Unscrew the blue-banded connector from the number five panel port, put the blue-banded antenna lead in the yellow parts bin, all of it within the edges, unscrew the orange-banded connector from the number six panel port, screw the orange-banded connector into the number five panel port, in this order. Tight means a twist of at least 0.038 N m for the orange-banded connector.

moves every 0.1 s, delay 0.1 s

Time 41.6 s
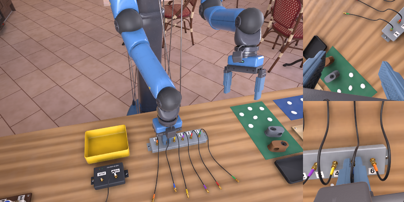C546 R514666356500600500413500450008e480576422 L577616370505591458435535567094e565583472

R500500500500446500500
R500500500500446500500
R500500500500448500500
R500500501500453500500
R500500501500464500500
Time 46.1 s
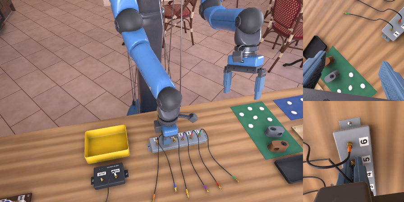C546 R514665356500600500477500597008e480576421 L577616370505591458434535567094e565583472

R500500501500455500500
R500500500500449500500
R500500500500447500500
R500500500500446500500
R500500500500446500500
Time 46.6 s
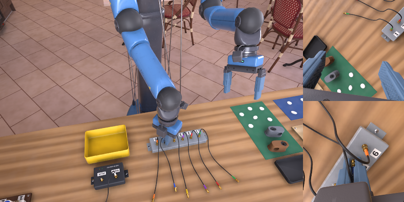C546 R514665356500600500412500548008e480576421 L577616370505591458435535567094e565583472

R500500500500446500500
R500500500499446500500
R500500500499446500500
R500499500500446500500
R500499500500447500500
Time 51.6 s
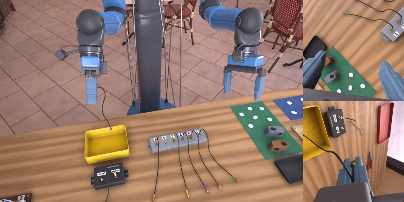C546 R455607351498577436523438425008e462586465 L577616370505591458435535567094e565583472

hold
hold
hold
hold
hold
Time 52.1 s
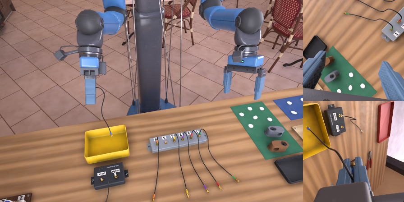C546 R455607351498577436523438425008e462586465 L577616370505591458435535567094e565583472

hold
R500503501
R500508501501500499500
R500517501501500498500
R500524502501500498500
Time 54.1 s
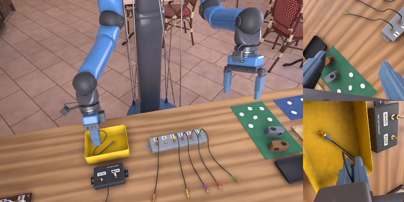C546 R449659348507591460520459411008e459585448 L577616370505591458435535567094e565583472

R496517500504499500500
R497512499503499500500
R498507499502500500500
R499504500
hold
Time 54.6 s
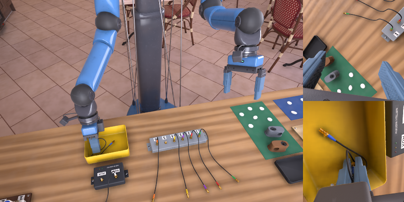C546 R447668347507594466521466408008e458584440 L577616370505591458435535567094e565583472

hold
hold
R500499501
hold
hold
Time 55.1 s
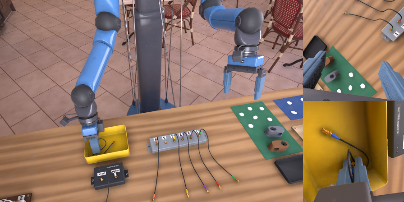C546 R447669348507594466521466408008e458584440 L577616370505591458434535567094e565583472

hold
R500500500500500500513
hold
hold
hold
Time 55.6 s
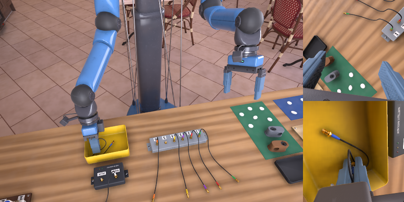C546 R447669348507594466521466408008e458584440 L577616370505591458434535567094e565583472

hold
hold
R500498500
R500495502
R499489505
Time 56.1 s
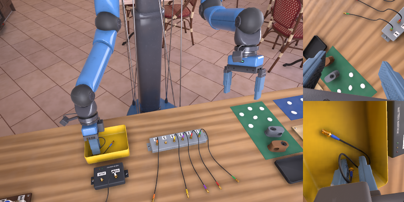C546 R447668348507594466521466408021e458584440 L577616370505591458435535567094e565583472

R498480508
R498471510
R497464513
R500462514501503499500
R511464512503511496500
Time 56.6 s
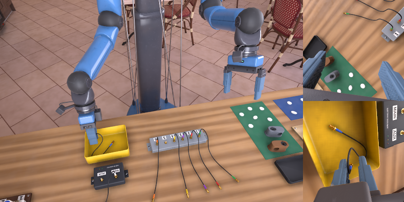C546 R446656352507594466521466408021e459585449 L577616370505591458434535567094e565583472

R523471508506520494500
R535485503508530492500
R545496499510538490500
R548500497510540491500
R548501497510541492500
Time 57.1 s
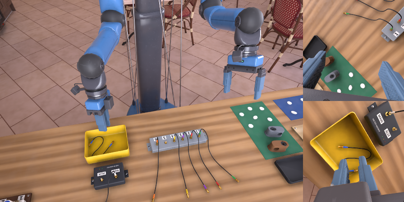C546 R461643356505597475474477406021e461586451 L577616370505591458434535567094e565583472

R548501498510541493500
R548500498509541494500
R547500498508541496500
R546500498508541497500
R544501497508539498500
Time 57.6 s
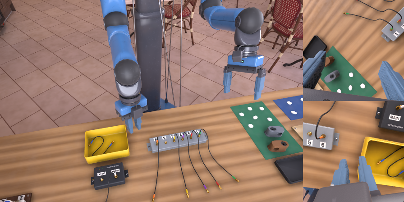C546 R487644355501599489413496451021e466584439 L577616370505591458435535567094e565583472

R538504497507533499500
R527511499505524499500
R516519500503515499500
R507524500501509499500
R502524500500510500500
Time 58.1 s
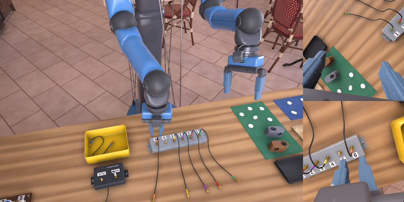C546 R505649354500600500400500504021e475579427 L577617370505591458434535567094e565583472

R500519500499521500500
R500512500499532500500
R500511500500539499500
R500511500500542499500
R500511500500543500500
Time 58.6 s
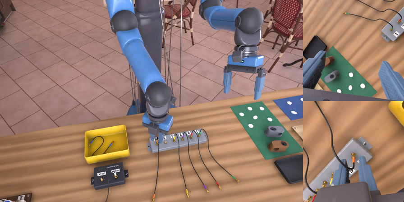C546 R506659354500600500413500549021e476578425 L577616370505591458434535567094e565583472

R500510500500542500500
R500510500500537500500
R500509500499530500500
R500506500499521500500
R500503501500512500500
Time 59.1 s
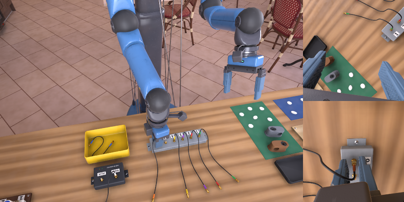C546 R506665354500600500468500595021e477577422 L577616370505591458434535567094e565583472

R500501501500505500500
hold
hold
hold
hold
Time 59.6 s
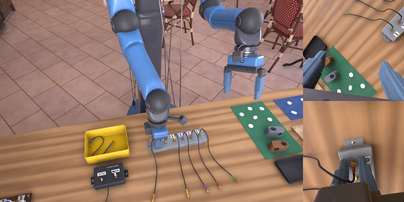C546 R506666354500600500479500598021e477577422 L577616370505591458434535567094e565583472

hold
hold
hold
hold
hold
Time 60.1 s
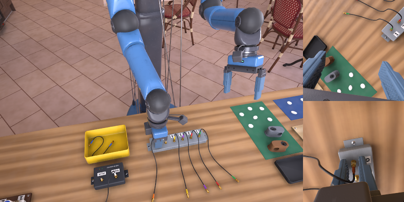C546 R506666354500600500479500598021e477577422 L577616370505591458434535567094e565583472

hold
hold
R500500500500500500479
hold
hold
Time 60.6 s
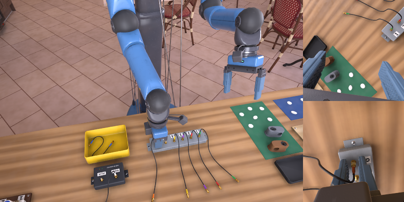C546 R506666354500600500479500598021e477577422 L577616370505591458434535567094e565583472

hold
hold
hold
R500499500500499500500
R500499500500488500500
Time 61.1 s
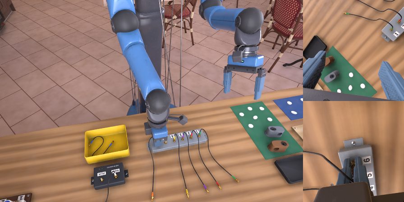C546 R506666354500600500479500598008e477577422 L577616370505591458434535567094e565583472

R500499500500473500500
R500499500500461500500
R500499500500455500500
R500499500500453500500
R500499500500452500500
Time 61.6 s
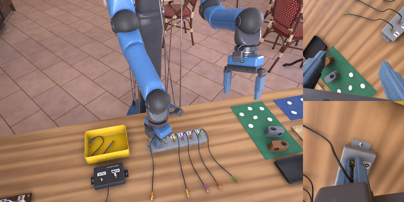C546 R506666354500600500431500572008e477577422 L577616370505591458435535567094e565583472

R500499500500452500500
R500499500500452500500
R500499500500452500500
R500499500500453500500
R500499500500453500500
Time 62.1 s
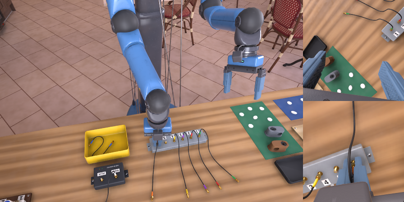C546 R505666354500600500401500488008e477577422 L577616370505591458435535567094e565583472

R500499500500452500500
R500499500500452500500
R500499500500452500500
R500499500500452500500
R500499500500453500500
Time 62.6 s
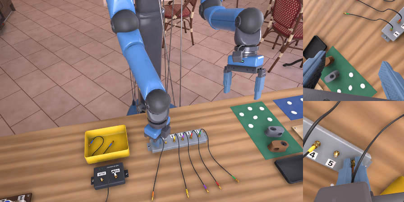C546 R505666354500600500450500414008e477577422 L577616370505591458435535567094e565583472

R500499500500456500500
R500500500500462500500
R500500500500476500500
hold
hold
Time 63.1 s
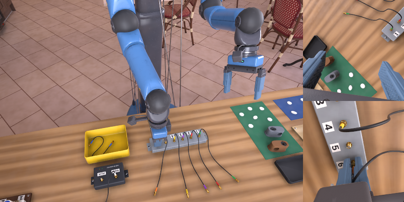C546 R505666354500600500520500402008e477577422 L577616370505591458435535567094e565583472

hold
hold
hold
hold
hold
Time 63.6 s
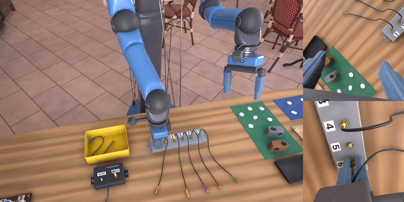C546 R505666354500600500521500402008e477577422 L577616370505591458434535567094e565583472

hold
R500501500500500500510
R500501500500500500506
hold
hold
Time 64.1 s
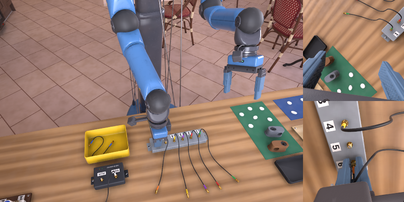C546 R505666354500600500521500402017e477577422 L577616370505590458435535567094e565583472

R500499500500508500500
R500499500500524500500
R500500501500538500500
R500500501500548500500
R500499500500553500500
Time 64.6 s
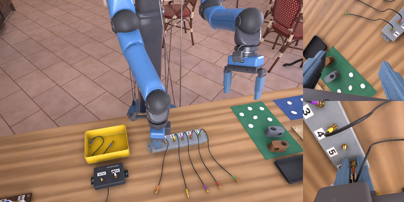C546 R505666354500600500487500401014e477577422 L577616370505591458434535567094e565583472

R500499500500554500500
R500500500500554500500
R500500500500554500500
R500500500500554500500
R500500500500554500500
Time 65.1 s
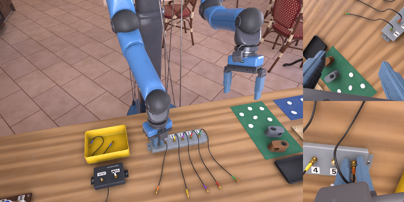C546 R505666354500600500408500460014e477577422 L577616370505591458434535567094e565583472

R500499500500554500500
R500499500500554500500
R500500501500554500500
R500500500500554500500
R500500500500552500500
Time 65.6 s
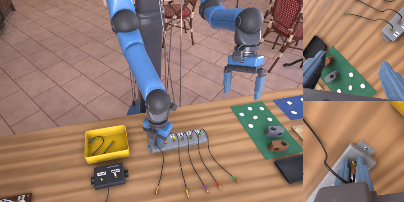C546 R505666354500600500420500559014e477577422 L577616370505591458434535567094e565583472

R500500500500547500500
R500500500500534500500
R500499500500516500500
hold
hold
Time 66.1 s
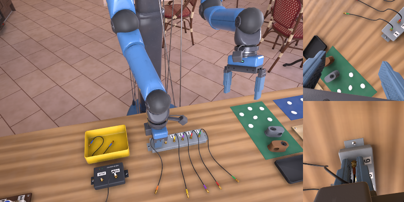C546 R505666354500600500479500598014e477577422 L577616370505591458434535567094e565583472

hold
R500500500500500500493
hold
hold
hold
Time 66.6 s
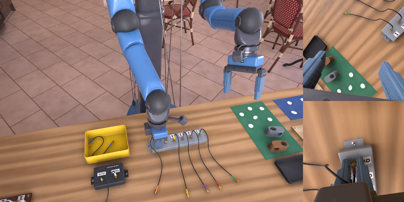C546 R505666354500600500479500598014e477577422 L577616370505591458434535567094e565583472

hold
hold
R500499500500496500500
R500499500500481500497
R500499500500465500504
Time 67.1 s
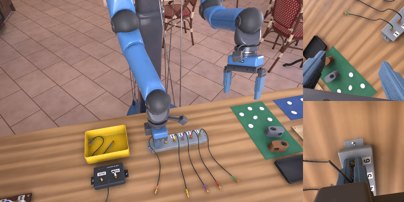C546 R505666354500600500476500597008e477577422 L577616370505591458434535567094e565583472

R500499500500454500500
R500499500500448500500
R500499500500446500500
R500499500500446500500
R500499500500446500500
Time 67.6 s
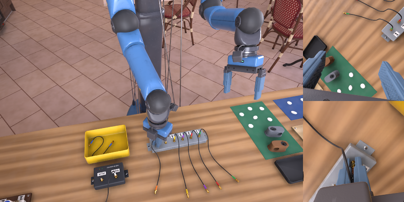C546 R505666354500600500410500544008e477577422 L577616370505591458434535567094e565583472

R500499500500446500500
R500499500500446500500
R500499500500446500500
R500499500500446500500
R500499500500445500500
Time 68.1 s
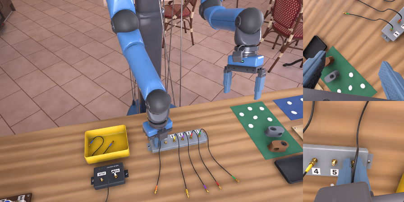C546 R505666354500600500416500445008e477577422 L577616370505591458434535567094e565583472

R500499500500445500500
R500499500500447500500
R500499500500452500500
R500499500500461500500
R500499500500478500500
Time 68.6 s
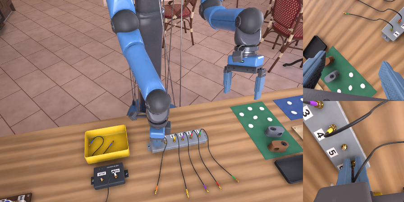C546 R505666354500600500509500400008e477577422 L577616370505591458434535567094e565583472

hold
hold
hold
hold
hold
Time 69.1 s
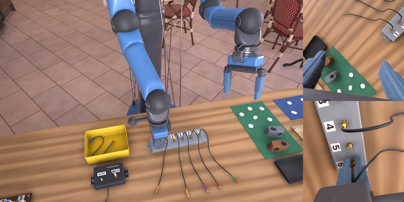C546 R505666354500600500521500402008e477577422 L577616370505591458434535567094e565583472

hold
R500498500
hold
hold
hold
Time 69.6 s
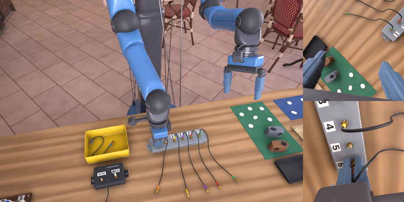C546 R505666354500600500521500402008e477577422 L577617370505591458434535567094e565583472

hold
R500498500500500500510
R500498500500500500506
hold
hold
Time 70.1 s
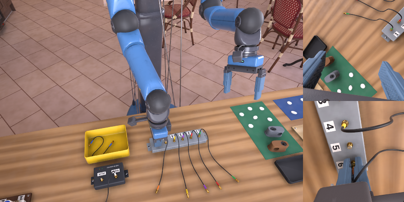C546 R505666354500600500521500402008e477577422 L577616370505591458434535567094e565583472

hold
hold
R499501501500509500500
R499501501500526500500
R500500500500540500500
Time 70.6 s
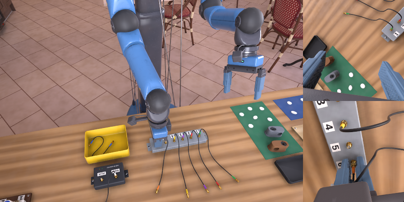C546 R505666354500600500516500401014e477577422 L577616370505591458434535567094e565583472

R500499500500549500500
R500499501500553500500
R500500501500554500500
R500500500500554500500
R500500500500554500500
